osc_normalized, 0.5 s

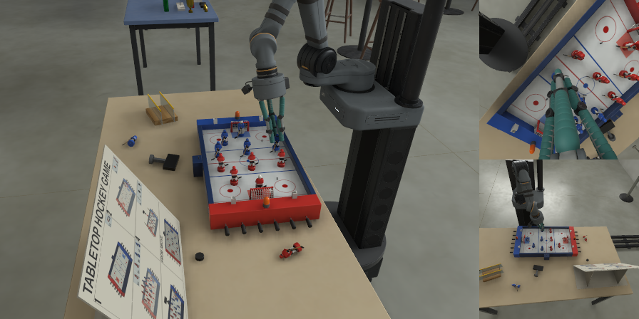R 391 176 95, -13 24 -96, 8 97 23, 19. Base. Camera 728 1236 739, -17 -82 -55, -98 19 1

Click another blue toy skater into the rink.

[0.013, 0.005, -0.018, 0.012, 0.009, -0.001, 0.79, 0.000, 0.000, 0.000]
